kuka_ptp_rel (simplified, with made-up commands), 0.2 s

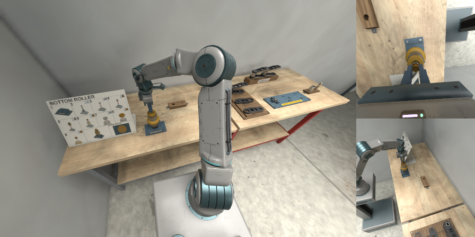R joints 16 34 51 96 152 -65 133, 542 176 201, -1 0 -100, -100 0 1, 17. Torso joints 541. Base. Camera -1 131 699, 64 -15 -75, -23 -97 0

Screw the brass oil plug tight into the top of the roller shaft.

PTP_REL {A1 -3.77, A2 -1.94, A3 -5.64, A4 -0.10, A5 3.25, A6 1.19, A7 19.07}
GRIP(12.8)
